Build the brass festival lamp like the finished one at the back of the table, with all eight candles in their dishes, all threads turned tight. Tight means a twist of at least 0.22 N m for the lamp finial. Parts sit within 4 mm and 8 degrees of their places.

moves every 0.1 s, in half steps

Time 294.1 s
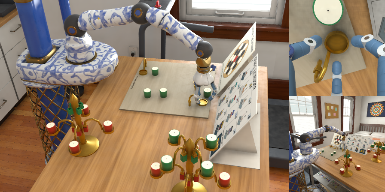C536 R555753591501600500538500407054t500465647i530517647m470518647e489663629

R500528497
R500514500
hold
hold
hold
Rt500506500i496497500m504497500
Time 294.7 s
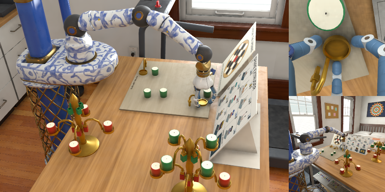C536 R555759590501600500538500407054t500465647i530518646m469518647e490665629

R500500500
Rt500506500m504497500
Rt500506500i496498500m504498500
R500502500t500501500i501500500m504498500
Ri501500500m502499500
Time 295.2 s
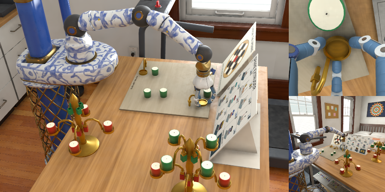C536 R555758591501600500538500407045t500471647i527516647m474515647e490665629

Rt500507497i493495497m507496497
Rt500513495i484491494m514492494
Rt500518493i480488491m519489491
Rt500516494i481489492
Rm519489492
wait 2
R501494498
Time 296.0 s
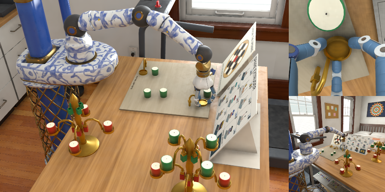C536 R555759590501600500538500407041t500473646i525515646m475514646e490665629

R498486499
R495474496500502500500
R488466496500506500500
R466460485500516500500e494454513
R443456475500528500500
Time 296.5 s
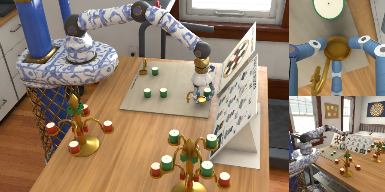C536 R552752589501600500533500405041t500473646i525515646m475514646e489658630

R421448464500538500500
R407442456500546503500
R400436452500550503500
R397434453500552503500
R394434453502552501500
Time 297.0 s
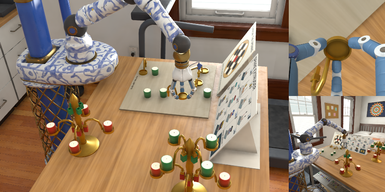C536 R528737578502600500492500400041t500473646i525515646m475514646e480637632

R394434450502554501500
R394434450500554503500
R395436451500552503500
R395436451500552503500
R395434451500552503500
